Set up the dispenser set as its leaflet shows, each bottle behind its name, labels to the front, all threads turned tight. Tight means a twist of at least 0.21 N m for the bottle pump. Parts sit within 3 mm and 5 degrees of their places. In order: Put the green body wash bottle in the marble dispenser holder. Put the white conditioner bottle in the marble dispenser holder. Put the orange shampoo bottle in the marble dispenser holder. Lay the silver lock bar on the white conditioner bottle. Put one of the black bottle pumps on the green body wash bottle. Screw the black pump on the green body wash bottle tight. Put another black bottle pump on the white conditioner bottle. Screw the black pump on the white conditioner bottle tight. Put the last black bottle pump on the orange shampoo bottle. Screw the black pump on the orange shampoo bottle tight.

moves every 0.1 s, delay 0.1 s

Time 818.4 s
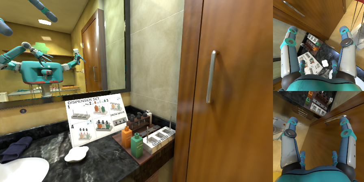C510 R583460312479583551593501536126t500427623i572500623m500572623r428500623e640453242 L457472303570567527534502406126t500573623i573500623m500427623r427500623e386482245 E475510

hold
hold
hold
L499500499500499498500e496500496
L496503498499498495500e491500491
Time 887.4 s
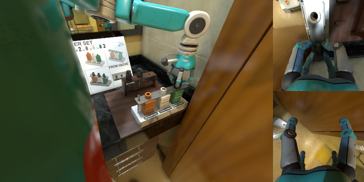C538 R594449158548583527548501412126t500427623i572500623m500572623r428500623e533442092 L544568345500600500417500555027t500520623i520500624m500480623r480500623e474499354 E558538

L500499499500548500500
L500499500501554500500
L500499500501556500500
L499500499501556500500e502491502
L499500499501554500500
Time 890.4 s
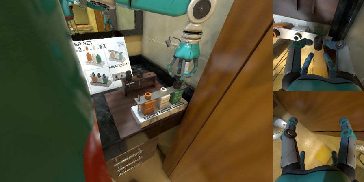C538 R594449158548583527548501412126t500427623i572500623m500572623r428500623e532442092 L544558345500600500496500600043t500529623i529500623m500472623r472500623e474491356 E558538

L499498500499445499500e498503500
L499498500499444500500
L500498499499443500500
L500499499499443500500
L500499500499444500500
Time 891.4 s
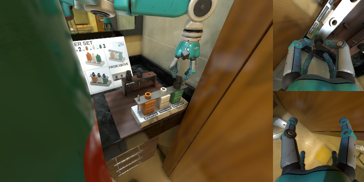C538 R594449158548583527548501412126t500427623i572500623m500572623r428500623e533442092 L544557345500600500414500449043t500529623i529500623m500472623r472500623e473496355 E558538

L499498499499447500500
L500499499499458500500
L500499500500471500500
L500498500500486500500
L499499500500496500500
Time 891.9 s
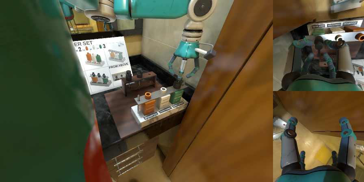C538 R594449158548583527548501412126t500427623i572500623m500572623r428500623e533442092 L544557345500600500463500407043t500529623i529500623m500472623r472500623e473499354 E558538

L499499500
hold
L500499500500500500500
L499502500
L499505500
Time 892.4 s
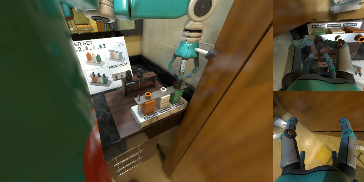C538 R594449158548583527548501412126t500427623i572500623m500572623r428500623e533442092 L544558345500600500463500407043t500529623i529500623m500472623r472500623e473500354 E558538

L498510500
L499515500
L499517500
L499516500t500495500i496500500m500504500r505500500
L500512500t500494500i495500500r506500500
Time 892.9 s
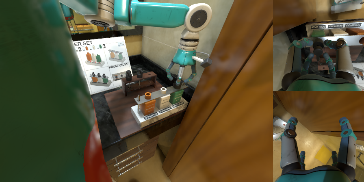C538 R594449158548583527548501412126t500427623i572500623m500572623r428500623e533442092 L544566345500600500463500407042t500528623i528500623m500472623r472500623e472503353 E558538

L500508500t500494500i495500500m500505500
Lt500494500i495500500m500505500r506500500
Lt500494500i495500500m500505500r506500500
Lt500499500i495500500m500505500r506500500
L499499500t500498499i499500500m500501500r502500499
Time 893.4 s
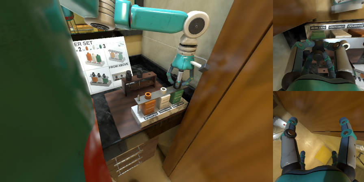C538 R594449158548583527548501412126t500427623i572500623m500572623r428500623e533442092 L544568345500600500463500407029t500521624i523500624m500478624r480500624e473504352 E558538

Lt500493497i492500497m500507497r508500496
Lt500488495i486500493m500513494r513500493
L500499500500501500500t500486494i482500491m500517492r517500492
L500499500500509500500
L500498500501520500500t500488494
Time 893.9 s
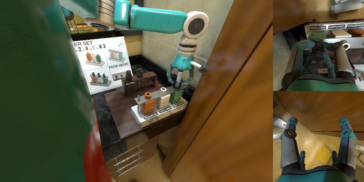C538 R594449158548583527548501412126t500427623i572500623m500572623r428500623e533442092 L544568345500600500458500409026t500519623i521500623m500479623r481500623e473504352 E558538

L500498500501534500500
L500499500501546500500e502490504
L500499501501553500500
L500499501501555500500
L500499500500555500500
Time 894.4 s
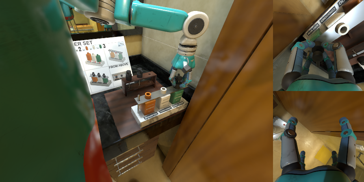C538 R594449158548583527548501412126t500427623i572500623m500572623r428500623e533442092 L544568345500600500405500469026t500519623i521500623m500479623r481500623e473500354 E558538

L500499500501555501500
L500499500501555501500
L500499500501555500500
L500499500501555500500
L500499499501555500500e503491502
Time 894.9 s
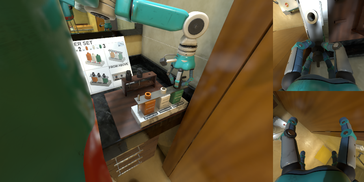C538 R594449158548583527548501412126t500427623i572500623m500572623r428500623e533442092 L544568345500600500423500564026t500519623i521500623m500479623r481500623e474497354 E558538

L500499499500555500500
L500499499501556501500
L500499499501555500500
L500499499501551500500
L499499500501540500500
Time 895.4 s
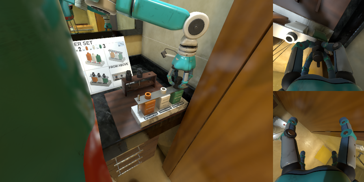C538 R594449158548583527548501412126t500427623i572500623m500572623r428500623e533442092 L544569345500600500511500599026t500519623i521500623m500479623r481500623e476493355 E558538

L499499500500528500500
L499499500500515500500
hold
hold
Lt500491496i488500495m500512494r512500494
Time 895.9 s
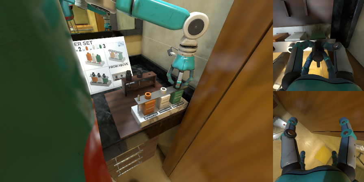C538 R594449158548583527548501412126t500427623i572500623m500572623r428500623e533442092 L544569345500600500537500593026t500519623i521500623m500479623r481500623e476493355 E558538

Lt500497499i496500499m500504499r504500499
Lt500501500i501500500m500499500r499500500
Lt500502500i502500500m500498500r498500500
Lt500503500i503500500m500497500r497500500
L500499500t500504500i504500500m500496500r496500500
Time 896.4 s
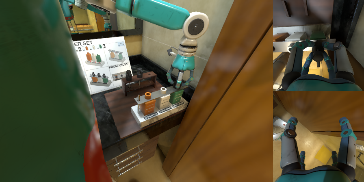C538 R594449158548583527548501412126t500427623i572500623m500572623r428500623e533442092 L544569345500600500537500593032t500522623i524500623m500477623r478500623e476493355 E558538

Lt500506500i506500500m500494500r492500500
Li504500500m500496500r494500500
Li502500500
hold
Lt500501500
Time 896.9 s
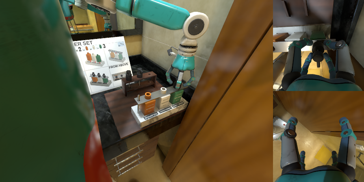C538 R594449158548583527548501412126t500427623i572500623m500572623r428500623e533442092 L544569345500600500537500593042t500528623i528500623m500472623r472500623e476493355 E558538

hold
L499496500
L499489500
L500482500500499500500
L500478499500493500500
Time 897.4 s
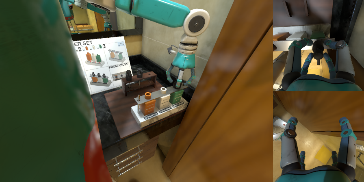C538 R594449158548583527548501412126t500427623i572500623m500572623r428500623e533442092 L544565345500600500536500593043t500529623i528500623m500472623r472500623e475491356 E558538

L499477499500485500500
L499483499500470500500
L499491500499456500500e499496501
L499497500499448500500
L500498500499445500500
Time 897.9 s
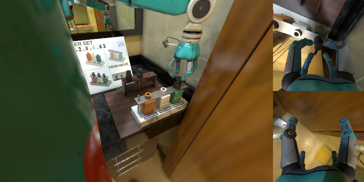C538 R594449158548583527548501412126t500427623i572500623m500572623r428500623e533442092 L544558345500600500466500594043t500529623i528500623m500472623r472500623e474488357 E558538

L500499499499444500500
L500498500499444499500
L499499500499444500500
L499499500499443500500
L500499500499443500500
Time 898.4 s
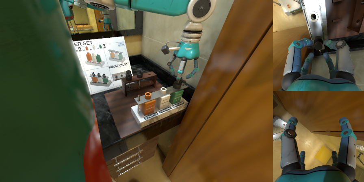C538 R594449158548583527548501412126t500427623i572500623m500572623r428500623e533442092 L544558345500600500404500528043t500529623i528500623m500472623r472500623e474492356 E558538

L500498500500444500500e499504499
L500498500500444500500
L500498499499444499500
L499499499499445499500
L499499500499448500500
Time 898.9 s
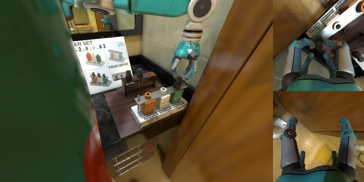C538 R594449158548583527548501412126t500427623i572500623m500572623r428500623e533442092 L544558345500600500426500433043t500529623i528500623m500472623r472500623e473495355 E558538

L499498500500458500500e501503499
L499498500500471500500
L500498500500486500500
L500499500500495500500
hold
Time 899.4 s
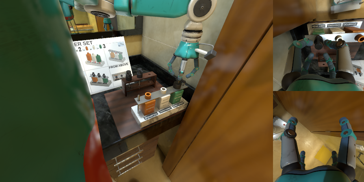C538 R594449158548583527548501412126t500427623i572500623m500572623r428500623e533442092 L544558345500600500464500407043t500529623i528500623m500472623r472500623e473496355 E558538

hold
L499502499
L499505499
L499511499
L499515500
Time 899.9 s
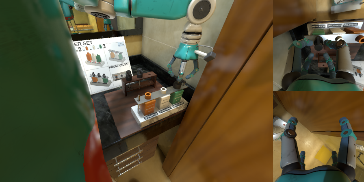C538 R594449158548583527548501412126t500427623i572500623m500572623r428500623e533442092 L544560345500600500464500407043t500529623i528500623m500472623r472500623e473497355 E558538

L499517500
L499516500t500495500i496500500m500504500r505500500
L499512500t500494500r506500500
L500508500t500494500i495500500m500504500
Lt500494500i495500500m500505500r506500500
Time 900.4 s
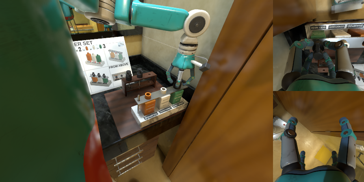C538 R594449158548583527548501412126t500427623i572500623m500572623r428500623e533442092 L544568345500600500464500407034t500523623i525500623m500475623r476500623e473501353 E558538

Lt500494500i495500500r506500500
L499499500t500499500i495500500m500505500r506500500
L499499500t500498499i498500500m500502500r503500499
Lt500493497i492500497m500508497r509500496
Lt500488495i486500494m500513494r514500493
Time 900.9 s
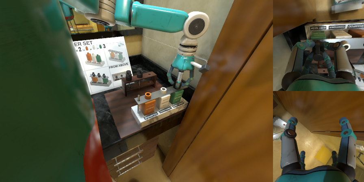C538 R594449158548583527548501412126t500427623i572500623m500572623r428500623e533442092 L544568345500600500464500407028t500520624i522500623m500478623r480500624e473501353 E558538

L500499500500502500500t500487494i483500491m500517492r517500491
L500498500500509500500
L500498500500520500500i484500492
L500498500500534500500
L500499500501546500500e501491503
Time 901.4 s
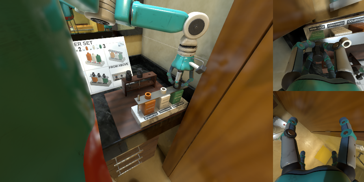C538 R594449158548583527548501412126t500427623i572500623m500572623r428500623e533442092 L544569345499600500438499421026t500519623i521500623m500479623r481500623e474501353 E558538

L500499500501553499500
L500499500501555500500
L500499500501555500500
L500499500501555500500
L500499499501555500500
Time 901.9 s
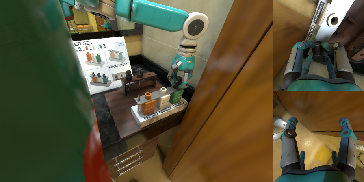C538 R594449158548583527548501412126t500427623i572500623m500572623r428500623e533442092 L544569345500600500400500508026t500519623i521500623m500479623r481500623e474497355 E558538

L500499499501555501500
L500499499501555501500e503493501
L499499500501555500500
L499499500500555500500
L499499500500555500500
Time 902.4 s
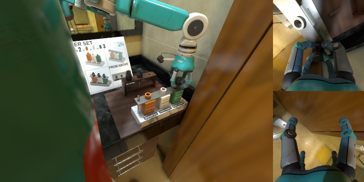C538 R594449158548583527548501412126t500427623i572500623m500572623r428500623e532442092 L544569345500600500454500589026t500519623i521500622m500479623r481500623e475494355 E558538

L500499499501555500500
L500499499501552500500e503493501
L499499500501541500500
L499499500501527500500
L499499500501514500500
